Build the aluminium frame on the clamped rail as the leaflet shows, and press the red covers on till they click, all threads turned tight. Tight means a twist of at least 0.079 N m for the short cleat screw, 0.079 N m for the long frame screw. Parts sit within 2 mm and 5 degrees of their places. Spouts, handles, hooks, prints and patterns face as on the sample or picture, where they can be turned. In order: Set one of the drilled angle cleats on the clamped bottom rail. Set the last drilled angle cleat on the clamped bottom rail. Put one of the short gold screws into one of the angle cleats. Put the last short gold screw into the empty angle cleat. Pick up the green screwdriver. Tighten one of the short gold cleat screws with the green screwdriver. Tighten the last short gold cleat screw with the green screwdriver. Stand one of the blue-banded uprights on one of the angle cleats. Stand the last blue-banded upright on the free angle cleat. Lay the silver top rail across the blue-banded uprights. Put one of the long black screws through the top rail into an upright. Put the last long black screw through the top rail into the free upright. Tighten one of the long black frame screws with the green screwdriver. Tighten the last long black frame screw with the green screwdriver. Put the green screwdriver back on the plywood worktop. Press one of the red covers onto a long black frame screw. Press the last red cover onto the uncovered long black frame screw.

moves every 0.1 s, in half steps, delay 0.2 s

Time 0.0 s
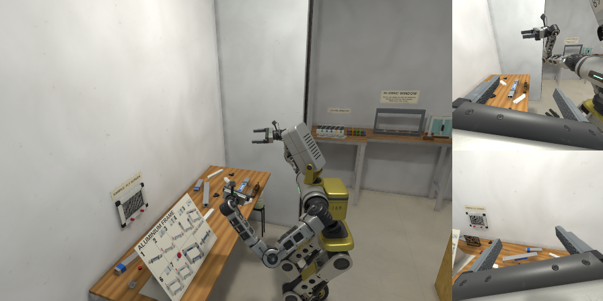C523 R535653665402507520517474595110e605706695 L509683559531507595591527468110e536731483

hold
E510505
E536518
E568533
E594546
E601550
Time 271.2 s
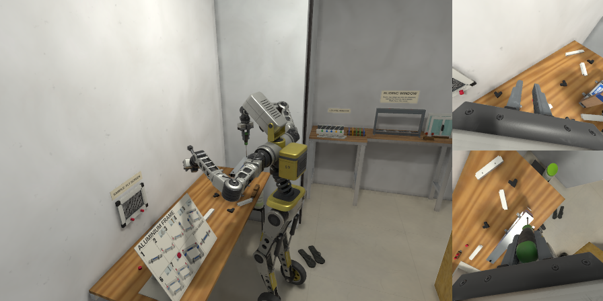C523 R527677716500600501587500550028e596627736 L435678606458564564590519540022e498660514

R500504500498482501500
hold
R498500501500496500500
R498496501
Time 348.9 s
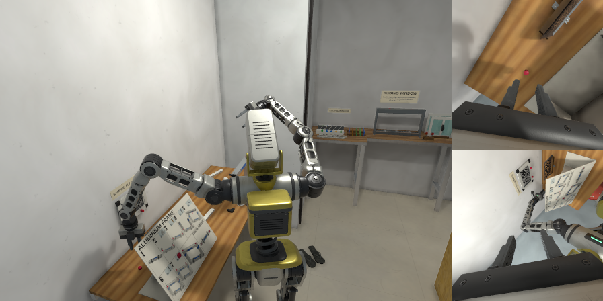C523 R513609604420534451551582474050e594625581 L375738510500600500598500519034e415622506

L500568494500484500500
L500568498
L500552500
L500532500
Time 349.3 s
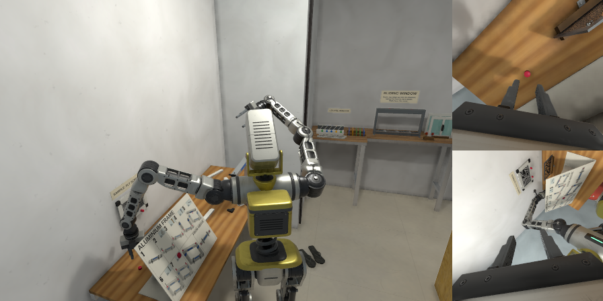C523 R513609604420534451551582474050e594625581 L375752508501600500595499531034e409633506

L500514500500500502500
hold
hold
hold
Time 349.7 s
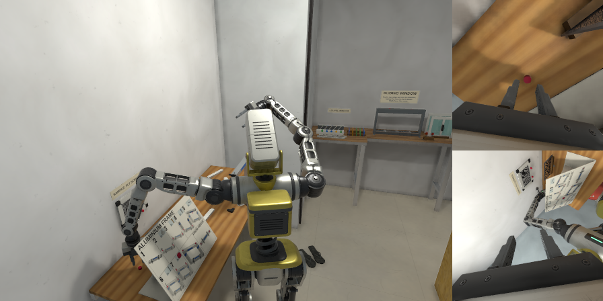C523 R513609604420534451551582474050e594625581 L375756508500600500595500531034e408637507

hold
hold
L498498500
hold
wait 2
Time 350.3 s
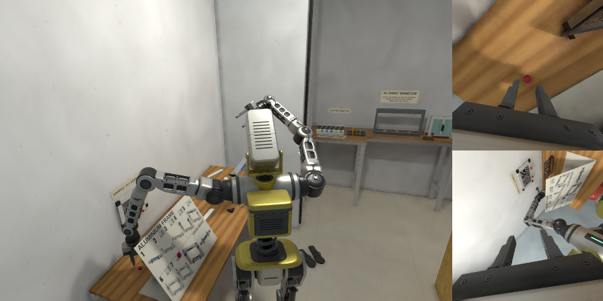C523 R513609604420534451551582474050e594625581 L375756508500600500595500531034e408637507

L502510500
L502522500
L500532500
L498534500
L500530500
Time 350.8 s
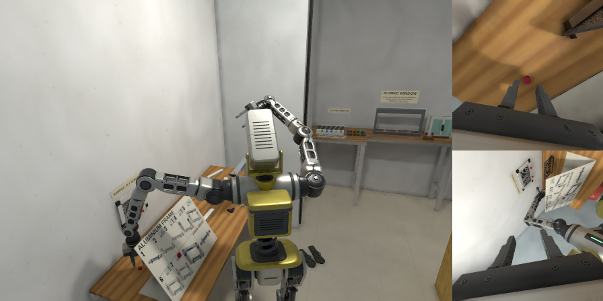C523 R513609604420534451551582474050e594625581 L375759508500600500595500531034e407640507

L500524500
hold
L500504500
hold
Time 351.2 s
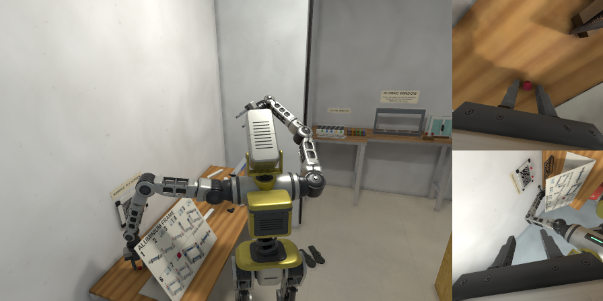C523 R513609604420534451551582474050e594625581 L375765508500600500595500531034e406645507

L500500500500500500466
hold
hold
hold
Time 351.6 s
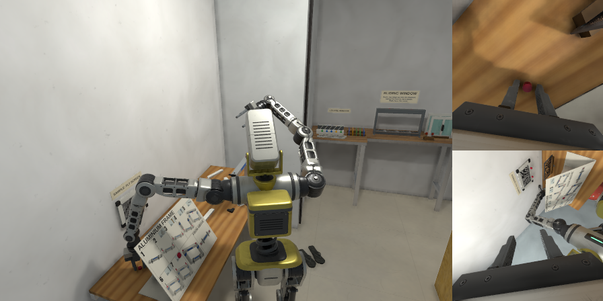C523 R513609604420534451551582474050e594625581 L375765508500600500595500531017e406645507

L500496500
L500492500
L500484500
L500476498
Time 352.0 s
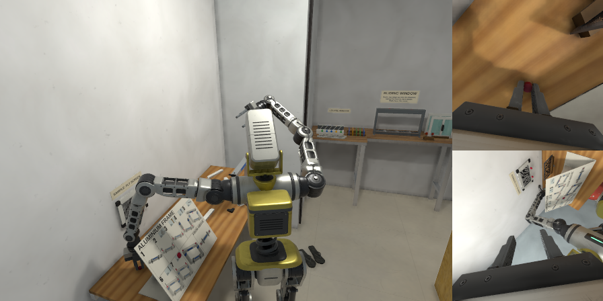C523 R513609604420534451551582474050e594625581 L375764508500600500595500531017e406644507

L500474498
L500480500
L500490502
L500496500
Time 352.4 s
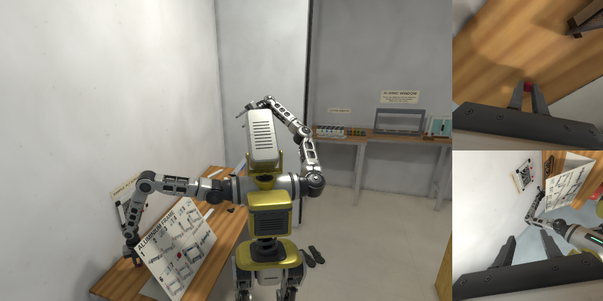C523 R513609604420534451551582474050e594625581 L375759508500600500595500531017e407640507

hold
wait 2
L500492500
L500480502
L500460502500502500500
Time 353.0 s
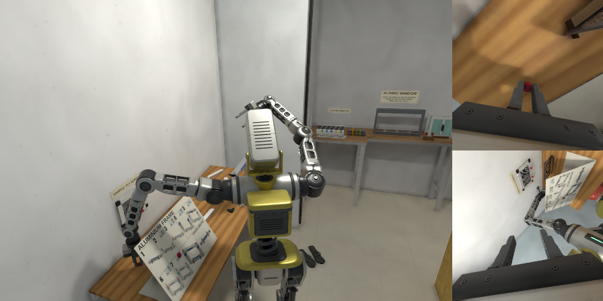C523 R513609604420534451551582474050e594625581 L375759508500600500595500531017e407639507

L500444502500506498500e516454507
L502430508500514498500
L502426512500522500500
L501432516500528500500
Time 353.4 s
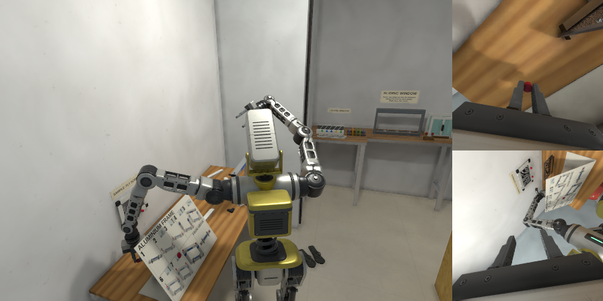C523 R513608604420534450551582474050e594625581 L375749508500600500596500528017e411629507

L501444518500532500500
L499454518500534500500
L499458518500532500500
L501460518500532500500
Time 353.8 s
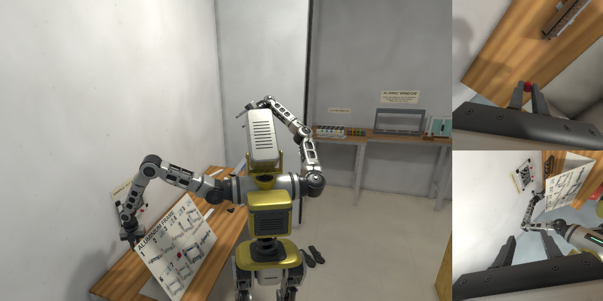C523 R513609604420534451551582474050e594625581 L375735512500600500600500506017e416619507

L501464516500528500500
L500474512500520500500
L500486508500514498500
L500494504
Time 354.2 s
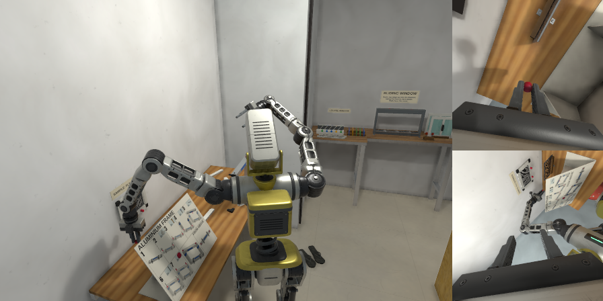C523 R513609604420534451551582474050e594625581 L376726516500600500599500483017e419615506

L500498500500502500500
hold
L500500500
hold
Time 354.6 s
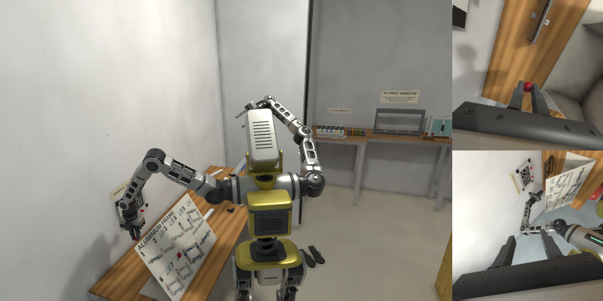C523 R513609604420534451551582474050e594625581 L376725516500600500598500480017e420614505

Le501504484
Le499508464
Le499510456
Le499512456
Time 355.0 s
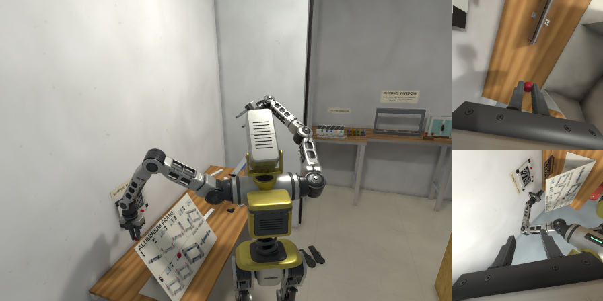C523 R513608604420534450551582474050e594625581 L376725516500600500598500480017e420615502

Le499516456
Le501518454
Le501522454
Le501524454
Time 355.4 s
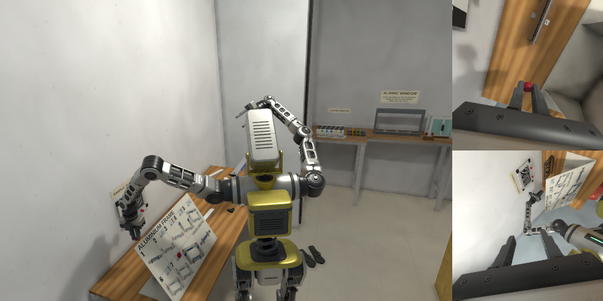C523 R513609604420534451551582474050e594625581 L376725516500600500598500480017e420619492

Le501528454
Le501532454
Le501534454
Le501538456
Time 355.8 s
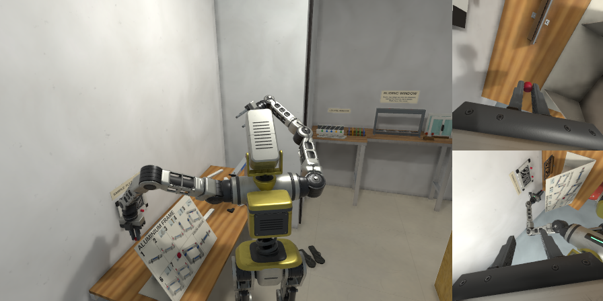C523 R513609604420534451551582474050e594625581 L376725516500600500598500480017e420625482

Le503542458
L500500500e503548460
Le505550460
Le505552464
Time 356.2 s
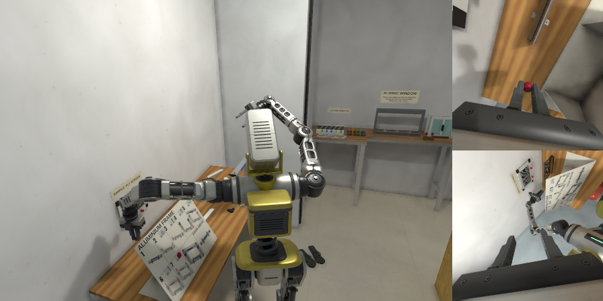C523 R513609604420534451551582474050e594625581 L376725516500600500598500480017e420634473

Le505556468
Le505558472
Le505558478
Le505562482
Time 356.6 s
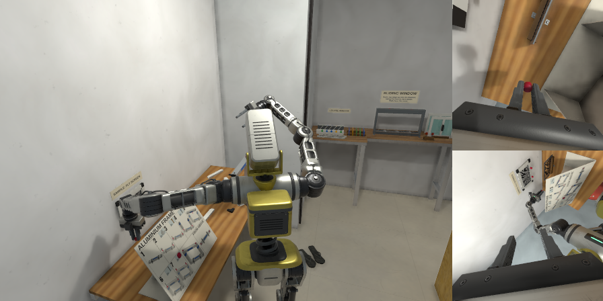C523 R513608604420534450551582474050e594625581 L376725516500600500598500480017e421647466

hold
hold
hold
hold
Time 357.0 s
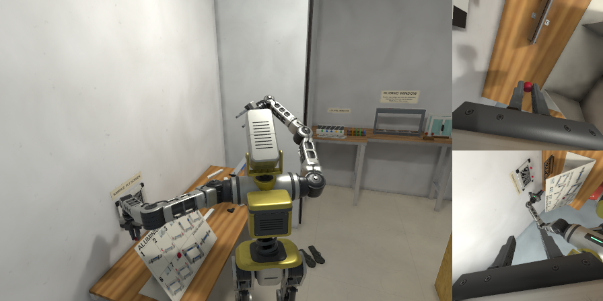C523 R513609604420534451551582474050e594625581 L376725516500600500598500480017e422655463

L504498510
L509496522500502500500
L519494543500506500500e488502516
L526490565500508500500e481506523
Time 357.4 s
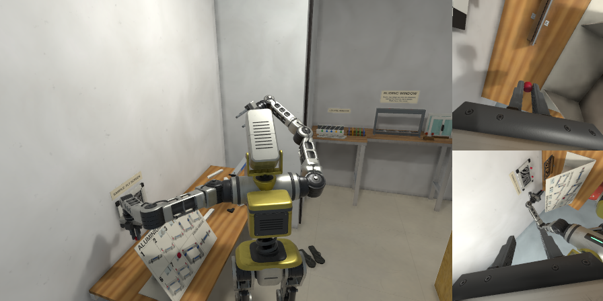C523 R513609604420534451551582474050e594625581 L377725520500600500598500478017e421654464

L533486585500508500500e471508539
L539484599500510500500
L543482607502510500500
L545482607500508500500
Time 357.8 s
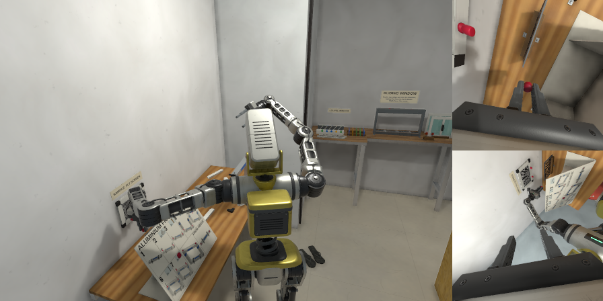C523 R513608604420534451551582474050e594625581 L385722539500600500596500472017e415655473

L547480606e466510577
L549478606e469516581
L549476606502496500500
L549474606502490500500
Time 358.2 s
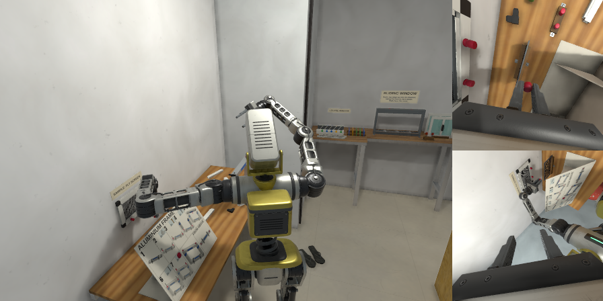C523 R513609604420534451552582474050e594625581 L394718559500600499595500469017e408657489

L553472602500484500500
L555472600500482500500
L559472598502478500500
L561472596502474500500
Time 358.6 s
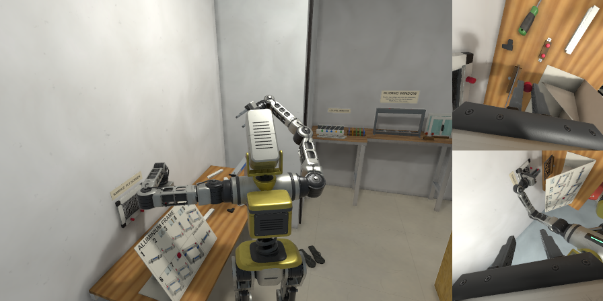C523 R513609604420534451551582474050e594625581 L407711584500600500598500481017e404659510

L567472594500472500500
L571474590500472500500e521498603
L575478586500470500500e527494597
L579478585502468500500e535494595
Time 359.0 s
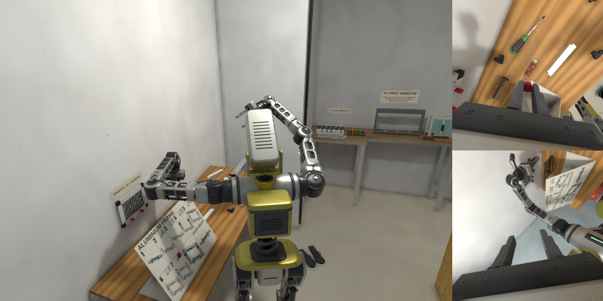C523 R513609604420534450551582474050e594625581 L420706602500600500600500499017e407660532

L583480583500468500500e545496591
L586482579500470500500e553490590
L586484575500470500500
L584486571502470500500
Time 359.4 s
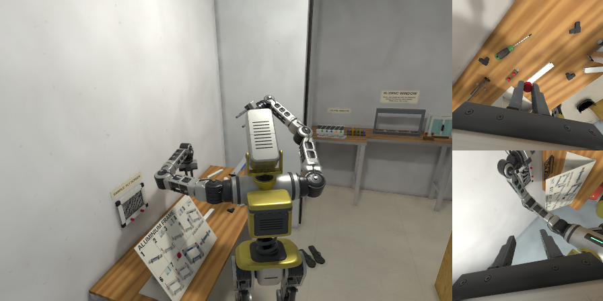C523 R513609604420534451551582474050e594625581 L440701622500600499597500526017e417659553

L572488560502474500500
L556490550502480500500
L537492533500486498500
L521496519500492498500
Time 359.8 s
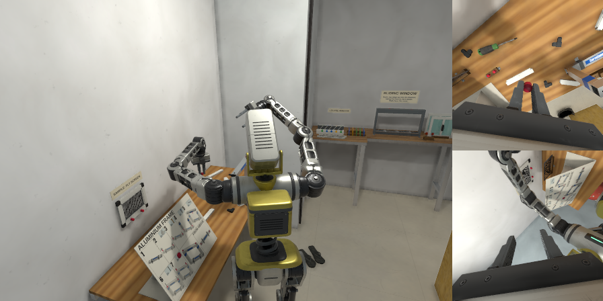C523 R513609604420534451551582474050e594625581 L453699634500600500591500541017e430657567

L510498508502496500500
hold
L500500500500500500500
hold
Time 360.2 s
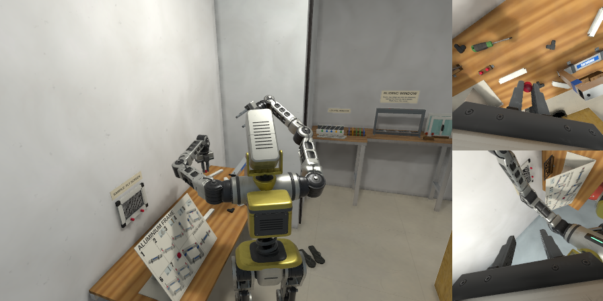C523 R513609604420534451551582474050e594625581 L456698636500600501589500545017e432656569

hold
B500500499
B500500490
B500500474
B500500457
